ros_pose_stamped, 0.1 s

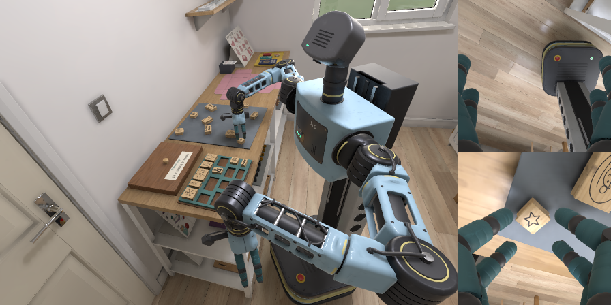R 273 -396 67, 0 0 -100, -16 -99 0, 36, tips 18 -27 131, 19 26 131, -19 26 131, -19 -27 131. L 431 286 181, 0 0 -100, 0 -100 0, 112, tips 19 66 131, 19 -66 131, -19 -66 131, -19 66 131. Base. Camera 464 582 777, -9 -77 -64, -97 22 -12
right_pose: {position: {x: 0.2729, y: -0.3961, z: 0.0668}, orientation: {x: -0.997, y: 0.079, z: 0.001, w: 0.002}}
right_gripper: {position: 0.0364}
right_thumb: {thumb_x: 0.0184, thumb_y: -0.0266, thumb_z: 0.1307}
right_index: {index_x: 0.0186, index_y: 0.0260, index_z: 0.1308}
right_middle: {middle_x: -0.0186, middle_y: 0.0261, middle_z: 0.1312}
right_ring: {ring_x: -0.0186, ring_y: -0.0265, ring_z: 0.1309}
left_pose: {position: {x: 0.4309, y: 0.2861, z: 0.1807}, orientation: {x: 1.000, y: 0.000, z: -0.001, w: 0.000}}
left_gripper: {position: 0.1117}
left_thumb: {thumb_x: 0.0186, thumb_y: 0.0661, thumb_z: 0.1310}
left_index: {index_x: 0.0186, index_y: -0.0661, index_z: 0.1310}
left_middle: {middle_x: -0.0186, middle_y: -0.0661, middle_z: 0.1310}
left_ring: {ring_x: -0.0186, ring_y: 0.0661, ring_z: 0.1310}
base: {forward: 0.0000, left: 0.0000, turn_left: 0.000}

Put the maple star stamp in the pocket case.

right_pose: {position: {x: 0.2727, y: -0.3944, z: 0.0543}, orientation: {x: -0.997, y: 0.080, z: 0.002, w: 0.002}}
right_gripper: {position: 0.0285}
right_thumb: {thumb_x: 0.0184, thumb_y: -0.0226, thumb_z: 0.1307}
right_index: {index_x: 0.0186, index_y: 0.0220, index_z: 0.1308}
right_middle: {middle_x: -0.0186, middle_y: 0.0211, middle_z: 0.1312}
right_ring: {ring_x: -0.0186, ring_y: -0.0215, ring_z: 0.1309}
left_pose: {position: {x: 0.4309, y: 0.2861, z: 0.1808}, orientation: {x: 1.000, y: 0.000, z: -0.001, w: 0.001}}
base: {forward: 0.0000, left: -0.0001, turn_left: 0.000}
